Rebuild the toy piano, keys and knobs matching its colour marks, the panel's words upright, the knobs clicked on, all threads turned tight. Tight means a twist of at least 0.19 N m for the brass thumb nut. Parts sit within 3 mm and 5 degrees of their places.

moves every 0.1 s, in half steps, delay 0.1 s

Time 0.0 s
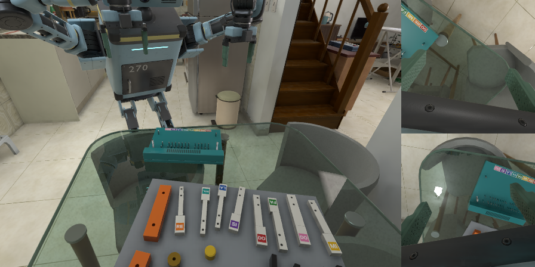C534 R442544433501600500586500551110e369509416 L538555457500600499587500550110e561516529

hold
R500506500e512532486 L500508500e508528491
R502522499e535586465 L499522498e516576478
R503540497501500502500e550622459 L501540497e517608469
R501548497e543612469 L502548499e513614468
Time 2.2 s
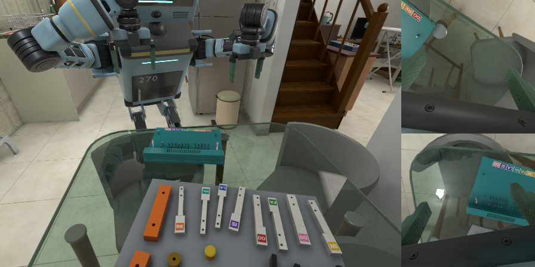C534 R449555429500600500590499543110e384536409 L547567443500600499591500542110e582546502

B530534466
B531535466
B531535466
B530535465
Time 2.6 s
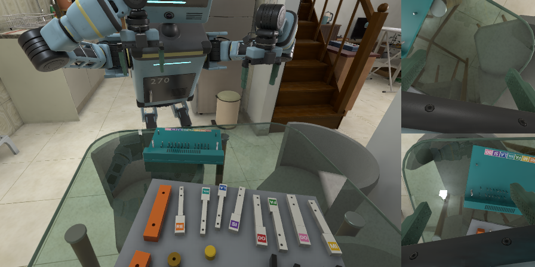C534 R459556421500600500595499532110e391536410 L558567424500600499595500531110e597546482

B529534466
B528532468
B526530471
B523527474
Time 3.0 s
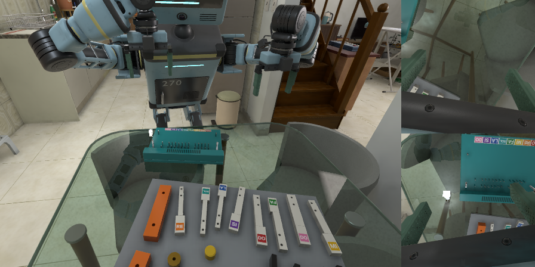C534 R465556415500600500597500523110e397536410 L564567407500600499598500521110e609546461

B519523478
R498500501 B516518482
B512514486
B508510491
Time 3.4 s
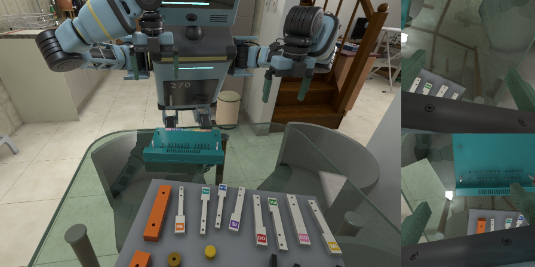C534 R469556410500600500599500517110e400537410 L567567397500600499599500516110e615546448

B503505496
hold
hold
hold
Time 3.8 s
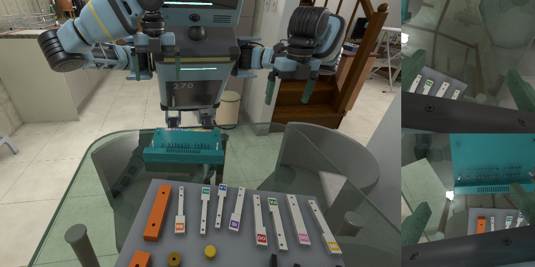C534 R469556410500600500599500516110e401537410 L568567396500600499599500515110e616546447

hold
hold
hold
R501506497500506500460
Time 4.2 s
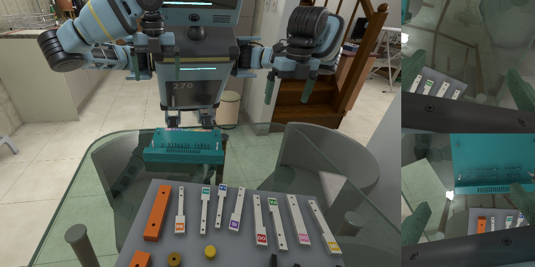C534 R470556410500600500599500516110e401537410 L568567396500600499599500515110e616546447

R506512494500514500460e497494503
R510520491500522500460e492482509
R513526487500530500460e489476512
R514532485500534500469e494482508
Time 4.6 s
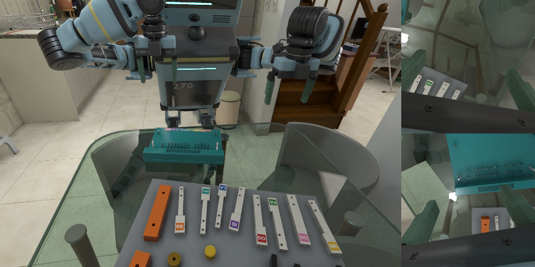C534 R471559408500600500600500503071e400533411 L568567396500600499599500515110e616546447

R515534482500536500500e501494502
R515532482500536500500
R514534485500536500500
R514534485498536501500
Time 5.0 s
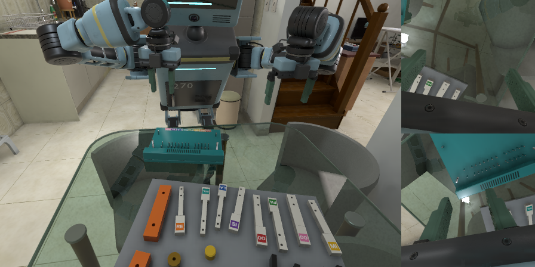C534 R474566405500600501597500476047e401534411 L568567396500600499599500515110e616546447

R516534484498536501500
R516532484500536500500
R516532484499536498500
R516534484499536498500
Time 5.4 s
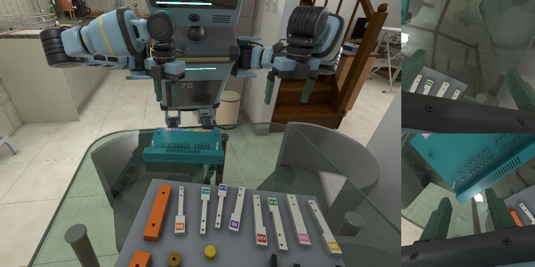C534 R478575401500600500585500447047e403536409 L568567396500600499599500515110e616546447

R514534485500536500500e511506494
R513534483500536500500e511500496
R515532482498536501500e513506494
R516532484498536501500e516508493
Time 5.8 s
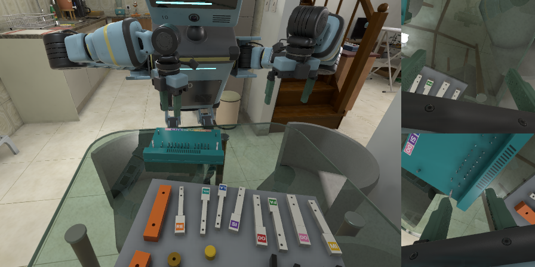C534 R481582397500600500567500426047e406537408 L568567396500600499599500515110e616546447

R516534484500536500500
R514532485500536500500
R513532483500536500500
R515534482499536498500
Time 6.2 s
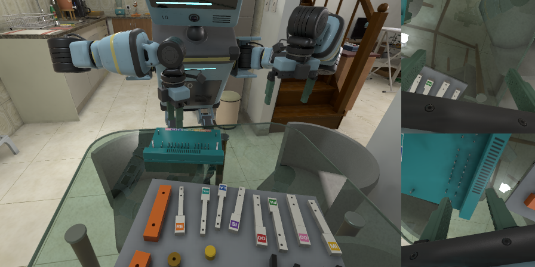C534 R485589393500600500544500410047e409540406 L568567396500600499599500515110e616546447

R516534484498536501500
R516532484498536501500
R514534485500536500500
R514534485500534500500
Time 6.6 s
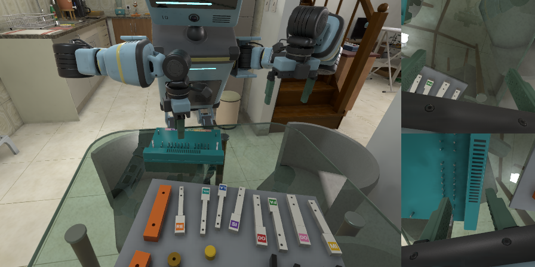C534 R488596390500600500521500402047e412543404 L568567396500600499599500515110e616546447

R514528485500530500500
R510522491498524501500
R506516492497518499500
hold
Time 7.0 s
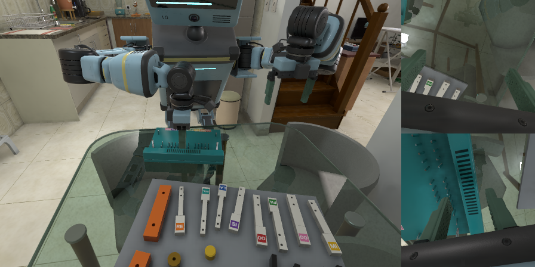C534 R490602387500600500498500400047e415545403 L568567396500600499599500515110e616546447

R502502499500502500500
hold
hold
R498514501
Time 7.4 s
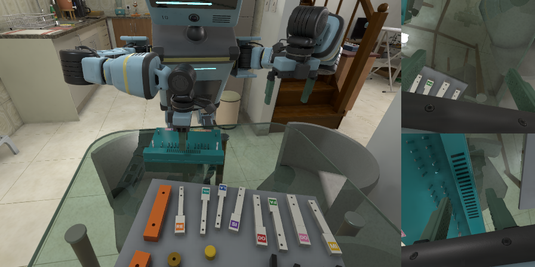C534 R491602387500600500497500400047e415545403 L568567396500600499599500515110e616546447

R497530503499500498500
R496544506
R497550503
R498544501
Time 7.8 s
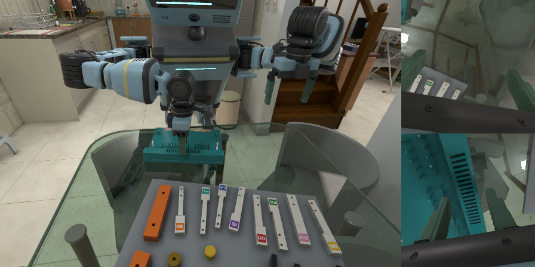C534 R490609388500600500497500400047e414550403 L568567396500600499599500515110e616546447

R501532502
R500516500
hold
R500500500
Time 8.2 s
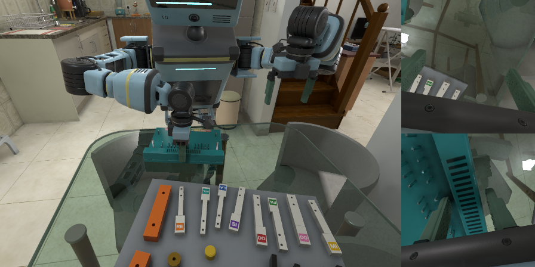C534 R490615388501600499497500400047e414552403 L568567396500600499599500515110e616546447

R500500500500500500472
hold
hold
hold
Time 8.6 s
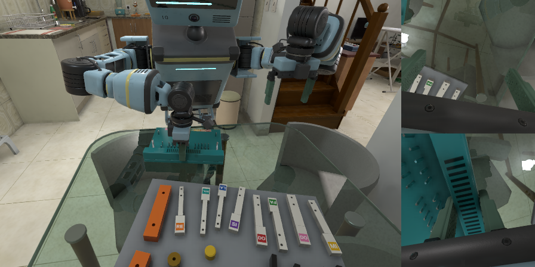C534 R490615388501600499497499400030e414552403 L568567396500600499599500515110e616546447

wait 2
R490496501
R477492499500498500500
R458490493500496500500
R444490489
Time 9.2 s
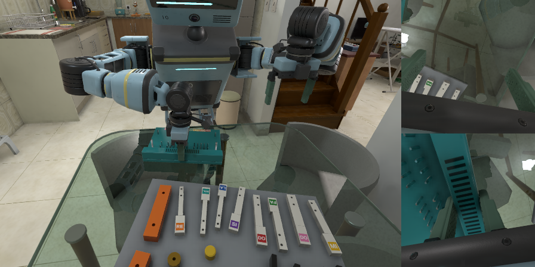C534 R487615388501600499497499400030e409553404 L568567396500600499599500515110e616546447

R431492487501494502500
R424492487
R420492486503494501500
R420492486503492501500
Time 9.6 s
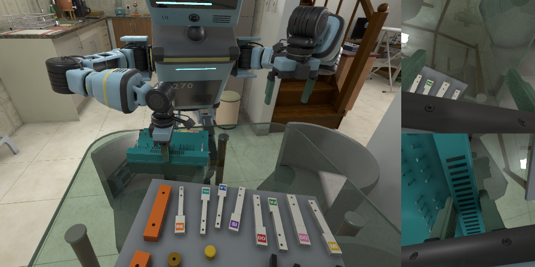C534 R472615385502600499499499400031e395554409 L568567396500600499599500515110e616546447

R422492488
R422494488501496504500
R422494488503496503500e450496533
R422494488503496501500e454494534
